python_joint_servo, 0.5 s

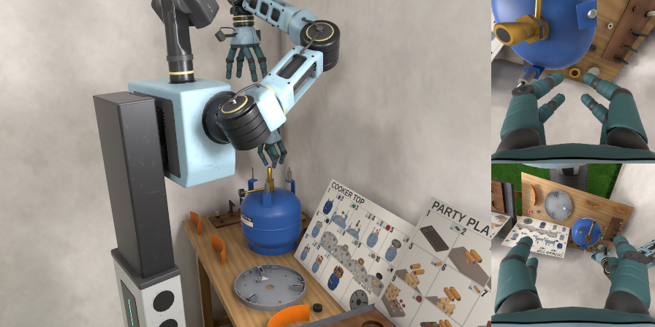R joints 118 2 -63 89 -59 115 -169, 282 48 1338, 0 0 -100, 0 100 0, 112, tips 19 -66 131, 19 66 131, -19 66 131, -19 -66 131. L joints 64 51 -71 105 67 -87 -35, 497 210 989, 15 0 -99, -6 100 -1, 26, tips 19 21 131, 19 -21 131, -19 -21 131, -19 21 131. Torso joints 787. Base. Camera -416 -951 1466, 53 79 -31, 82 -57 -5
right.servo_j([2.066, 0.040, -1.098, 1.558, -1.027, 2.008, -2.950])
right.gripper.move(0.112)
right.move_thumb(0.019, -0.066, 0.131)
right.move_index(0.019, 0.066, 0.131)
right.move_middle(-0.019, 0.066, 0.131)
right.move_ring(-0.019, -0.066, 0.131)
left.servo_j([1.125, 0.883, -1.236, 1.836, 1.178, -1.527, -0.616])
left.gripper.move(0.026)
left.move_thumb(0.019, 0.021, 0.131)
left.move_index(0.019, -0.021, 0.131)
left.move_middle(-0.019, -0.021, 0.131)
left.move_ring(-0.019, 0.021, 0.131)
torso.move(0.787)
base.move(0.000, 0.000, 0.000)

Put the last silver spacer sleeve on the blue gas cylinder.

right.servo_j([2.064, 0.042, -1.099, 1.558, -1.028, 2.010, -2.952])
left.servo_j([0.900, 1.190, -1.290, 1.864, 1.185, -1.270, -0.712])
